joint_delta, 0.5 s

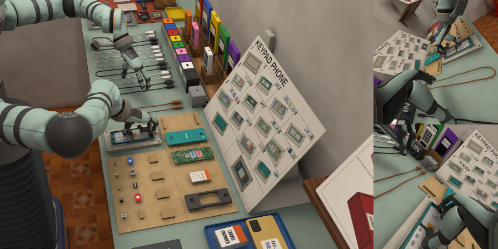R joints 109 70 -99 126 -151 73 -101, 532 -151 20, 0 8 -100, 100 -3 0, 30, tips 13 10 91, 13 68 91, 5 36 61. L joints 84 51 -52 108 96 -79 40, 546 36 72, 0 0 -100, -57 82 0, 81, tips 13 10 103, 18 -89 104, 3 -90 105. Torso joints 126. Base. Camera 396 -1106 922, 21 71 -67, 97 -25 4

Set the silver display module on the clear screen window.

R517514507505526504481500t499501500i500500500m500500501 B500500500
